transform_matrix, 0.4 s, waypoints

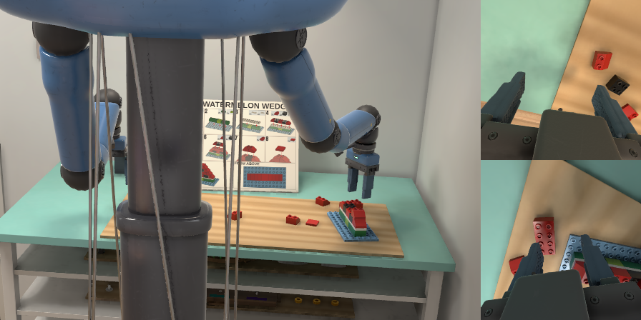R 550 -534 75, -1 0 -100, -88 -48 0, 53. L 508 194 112, 0 0 -100, 0 -100 0, 94. Base. Camera -1290 -69 767, 95 -6 -31, -5 -100 4
right matrix: 0.476 -0.879 -0.006 0.550 -0.880 -0.476 0.000 -0.534 -0.003 0.005 -1.000 0.075; gripper: 0.053
left matrix: 1.000 0.000 -0.001 0.508 0.000 -1.000 0.001 0.194 -0.001 -0.001 -1.000 0.112; gripper: 0.094
base: 0.000 0.000 0.000

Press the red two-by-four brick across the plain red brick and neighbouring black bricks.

right matrix: 0.330 -0.944 0.003 0.575 -0.944 -0.330 0.004 -0.519 -0.003 -0.004 -1.000 0.066
left matrix: 1.000 0.000 0.000 0.508 0.000 -1.000 0.000 0.194 0.000 0.000 -1.000 0.112
